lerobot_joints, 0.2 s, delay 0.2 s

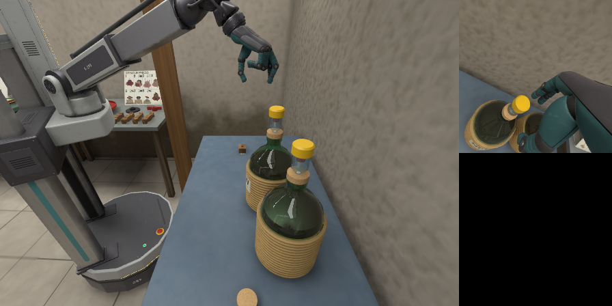R joints 48 110 239 3 -72 -5, 592 -572 483, 0 -2 -100, 73 -68 1, 62, tips 15 9 122, 24 86 123, 6 86 123, -8 31 78, -18 32 70. Torso joints 637. Base. Camera 240 -1096 623, 37 76 -54, 89 -45 -3
{"j1.pos": 48.1, "j2.pos": 109.9, "j3.pos": 239.3, "j4.pos": 2.7, "j5.pos": -72.4, "j6.pos": -5.4, "grip.pos": 67, "thumb_x.pos": 14.8, "thumb_y.pos": 9.2, "thumb_z.pos": 122.0, "index_x.pos": 24.2, "index_y.pos": 86.5, "index_z.pos": 123.2, "middle_x.pos": 6.3, "middle_y.pos": 86.1, "middle_z.pos": 123.4, "ring_x.pos": -8.4, "ring_y.pos": 31.2, "ring_z.pos": 78.0, "little_x.pos": -17.9, "little_y.pos": 31.6, "little_z.pos": 69.6, "t1.pos": 637.4, "forward.pos": 0.0, "left.pos": 0.0, "turn_left.pos": 0.0}

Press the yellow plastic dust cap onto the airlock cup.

{"j1.pos": 48.4, "j2.pos": 110.1, "j3.pos": 198.0, "j4.pos": 3.6, "j5.pos": -73.5, "j6.pos": -5.8, "grip.pos": 75, "thumb_x.pos": 14.8, "thumb_y.pos": 5.0, "thumb_z.pos": 122.0, "index_x.pos": 24.2, "index_y.pos": 89.7, "index_z.pos": 122.3, "middle_x.pos": 6.3, "middle_y.pos": 90.3, "middle_z.pos": 122.4, "ring_x.pos": -8.4, "ring_y.pos": 31.0, "ring_z.pos": 77.9, "little_x.pos": -18.2, "little_y.pos": 32.1, "little_z.pos": 70.9, "t1.pos": 637.4, "forward.pos": 0.0, "left.pos": 0.0, "turn_left.pos": 0.0}
